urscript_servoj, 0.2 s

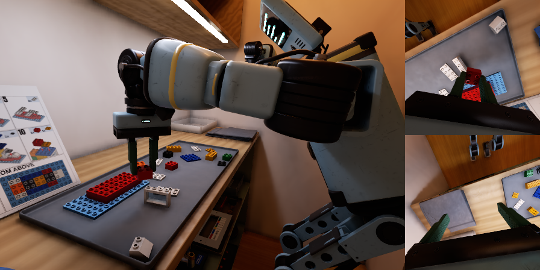R joints 152 46 -90 113 -59 102 -110, 401 -201 1126, -1 0 -100, 0 100 0, 110. L joints 113 87 -78 96 91 -98 -22, 420 561 948, -1 0 -100, 53 85 -1, 31. Torso joints 386. Camera 115 890 1125, 43 -87 -22, -89 -46 6
servoj([2.6460, 0.8084, -1.5761, 1.9782, -1.0255, 1.7847, -1.9123]) # right
rq_move(0) # right
servoj([1.9780, 1.5118, -1.3600, 1.6808, 1.5825, -1.7031, -0.3849]) # left
rq_move(184) # left
set_torso([0.386])

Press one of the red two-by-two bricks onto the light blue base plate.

servoj([1.9747, 1.4044, -1.3379, 1.4950, 1.5359, -1.7183, -0.7827]) # left
rq_move(206) # left
